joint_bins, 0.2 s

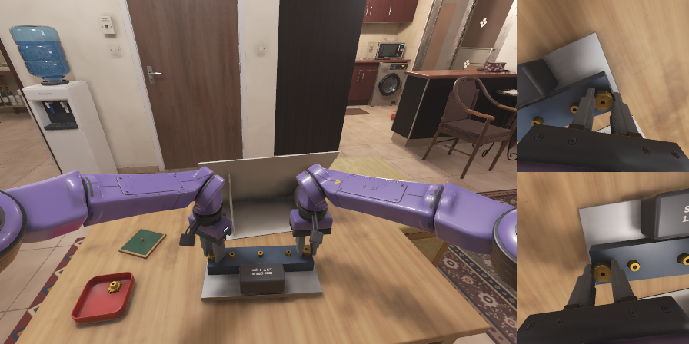R joints 115 23 57 77 93 89 -168, 570 -127 69, 0 0 -100, -10 100 0, 27. L joints 123 18 45 81 107 81 168, 556 121 68, -1 0 -100, 50 87 0, 26. Torso joints 574. Base. Camera 126 1 568, 86 0 -50, 0 -100 0

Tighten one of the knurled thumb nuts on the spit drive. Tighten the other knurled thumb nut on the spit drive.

129 128 127 128 129 127 187 1 126 130 132 128 123 131 71 1 128 128 128 128
